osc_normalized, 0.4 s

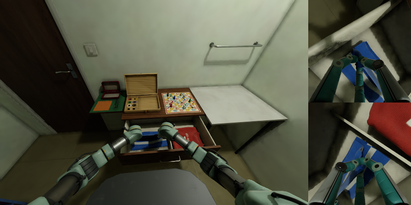R 584 -117 101, 46 0 -89, -89 -1 -46, 0, tips 0 -3 146, 6 4 149, -11 8 148. L 581 120 100, 46 19 -87, 89 -9 45, 2, tips 0 3 147, 7 -9 147, -10 -6 146. Base. Head -5 40. Camera 111 -7 848, 76 -7 -65, -9 -100 0

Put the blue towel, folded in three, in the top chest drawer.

[-0.032, -0.002, -0.050, 0.007, 0.033, -0.001, 0.22, 0.000, 0.000, 0.000, 0.000, 0.000, 0.000, 0.000, 0.000, 0.000, -0.031, -0.005, -0.046, 0.023, 0.038, 0.011, 0.32, 0.000, 0.000, 0.000, 0.000, 0.000, 0.000, 0.000, 0.000, 0.000, 0.000, 0.000, 0.000, 0.000, 0.000]
